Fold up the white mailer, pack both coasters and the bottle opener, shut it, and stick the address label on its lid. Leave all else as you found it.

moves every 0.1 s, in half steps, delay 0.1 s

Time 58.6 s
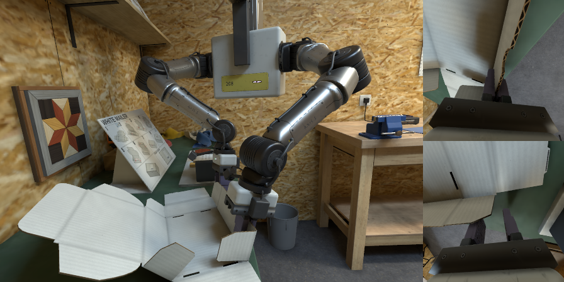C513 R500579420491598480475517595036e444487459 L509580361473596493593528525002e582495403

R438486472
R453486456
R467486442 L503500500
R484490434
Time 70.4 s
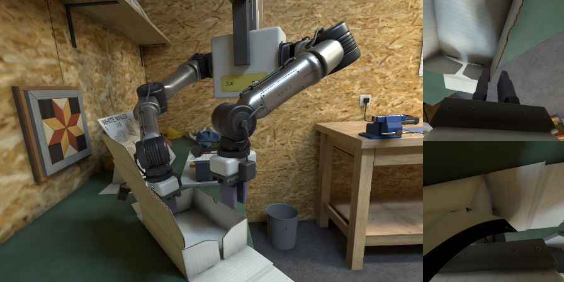C513 R464583395512599509441500581002e443506465 L506563368497600501574501568020e573481402

R476502499500474500500 L508500511511442503500e517500497
R480502500500478500500 L511498508511442506500e524496496
R484502499500480500500 L514498508511442506500e527492496
R486502500500480500500 L517500511511442506500
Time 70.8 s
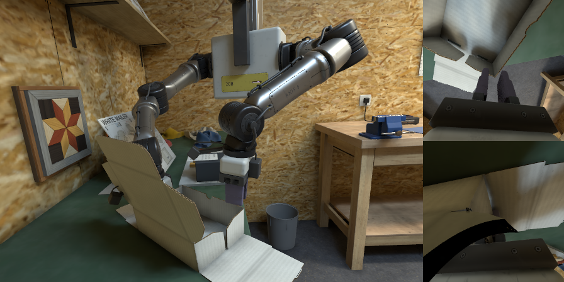C513 R458583394510599512425500566002e444506464 L508563371491599508533496594020e577480401

R487502501500480500500 L518500513511442506500
R486502503500480500500 L520500514513442507500
R489502503500480500500 L523498514513442507500
R490502504500482500500 L524498516511442508500e542484497
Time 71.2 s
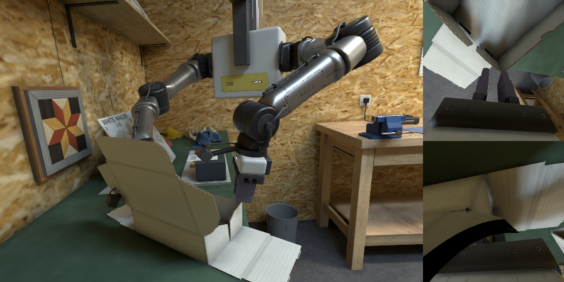C513 R455583394508599513416500554002e445506464 L512563374482598511490487599020e585479400

R492502506500482500500 L524498518511442508500
R493502507500482500500 L525498520511442508500
R496502507500482500500 L528500523511442508500
R496502507500482500500 L530500524510442510500
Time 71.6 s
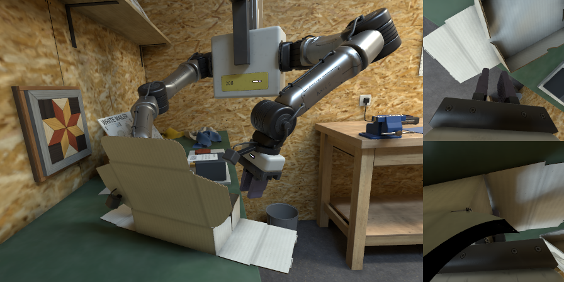C513 R453583395507599514410500544002e444506464 L517562377473596509455479587020e594476400

R497502508500482500500 L531500528510442510500e557496506
R497502508500480500500 L533498533510442510500e566508510
R497502511500480500500 L537500537510442510500e565508511
R499502513500480500500e486492503 L537500540510442510500e568516514
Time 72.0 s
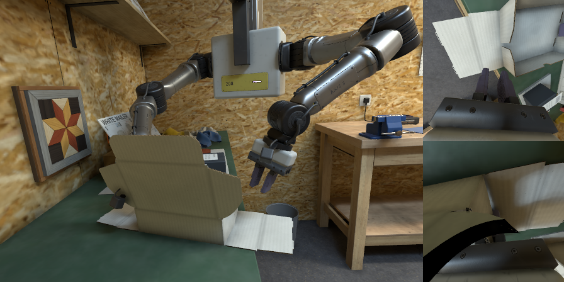C513 R453583397504599515404500528002e442506465 L525562384463593501422469554020e607475401

R500502511500480500500 L544506544508446508500e574524520
R501502513500480500500 L557518551506452506500
R504502516500480500500 L566528555503458506500
R504502516500480500500 L569530558503462506500
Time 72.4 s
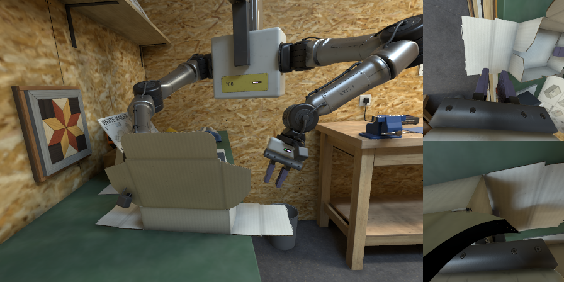C513 R453583399502599515401500514002e439505466 L535564394459591490410462520020e622479405

R506502514500480500500 L565532565504466504500
R507502516500478500500 L551528576503472503500
R507502516500480500500 L540524579500478500500e540534528
R506502514500484500500 L531520571500482500500
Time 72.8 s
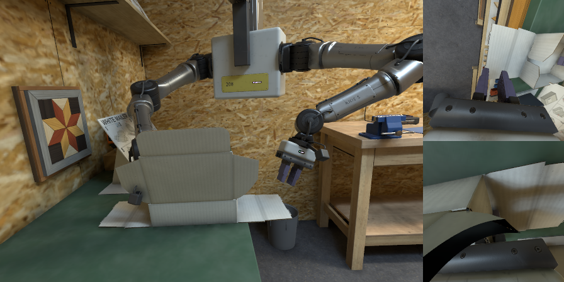C513 R454583403500599515400500498002e436504468 L548570409460590482409459498020e637489413

R503502508500488500500 L521514547500488500500
R501502504 L510508521
L503502506
L500500500500500500500
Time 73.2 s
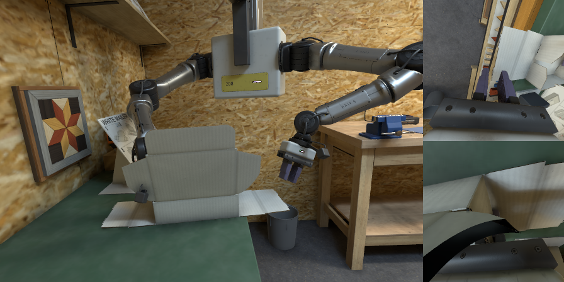C513 R455583404499599515400500491002e435503469 L552573418462590479409459492020e641493417

hold
hold
R500504500500500492500 L500516500
R500504500500500483500 L500532497
R499506501500500480500 L499538496500502500500
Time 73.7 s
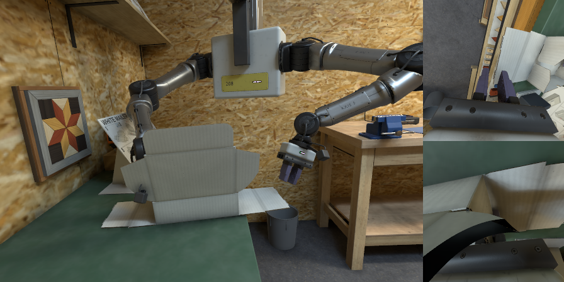C513 R455583404501599516400502491002e435504469 L552574417462590479409459492020e641494417

R499506501499500482500 L496534496
L483514497
R501506501499500499500 L467488499e470498482
R501506501497500506500 L463464497e470484479
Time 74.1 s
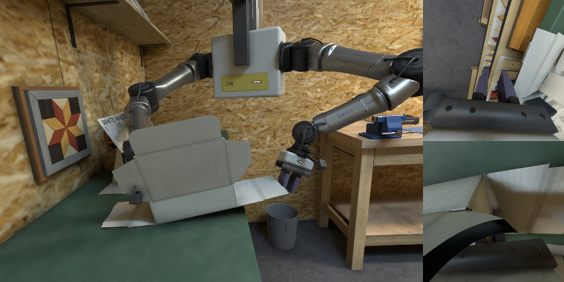C513 R454583404512598516401513491002e434505470 L549580417461590479409459493020e638498416

R504506501497500508500 L465450496
R510506501499500510500 L458452497501500496500
R508506500497498508500 L451462496501500490500
R507506501499498507500 L449468494500500486500
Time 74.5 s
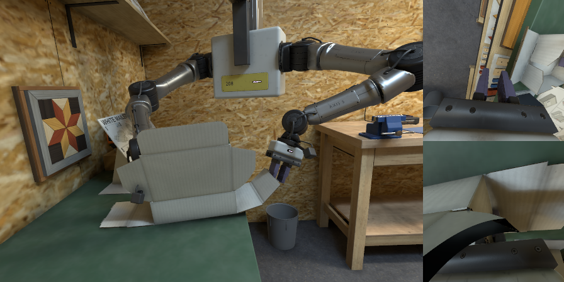C513 R454583404503599516400504492002e434504469 L541571416463591480408461493020e632494412

R507506501499498504500 L455476494500500483500
L472486497
hold
R507506501499500499500
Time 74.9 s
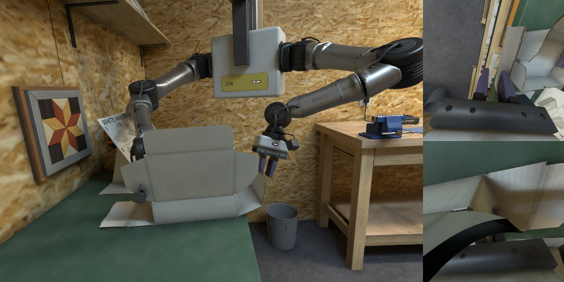C513 R454583404499599515400500491002e435504469 L533566415471594480405469493020e620492407

hold
hold
L506504497500498492540
R507508501497498497500 L513506496501498482540e479488490
L514508494503500480540e475482489
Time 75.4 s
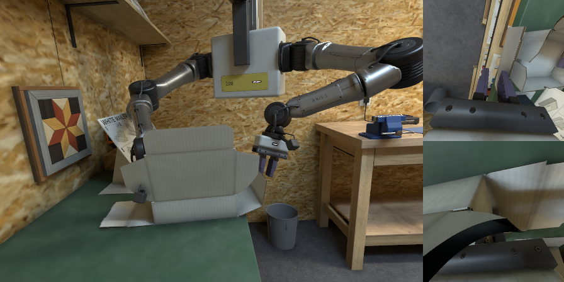C513 R454583404499599515400500492002e435504469 L534567415474594480404472492020e619491406

L514508494503500480540
L516508496500500480538
L514508494501500479500
L501506490506498477500
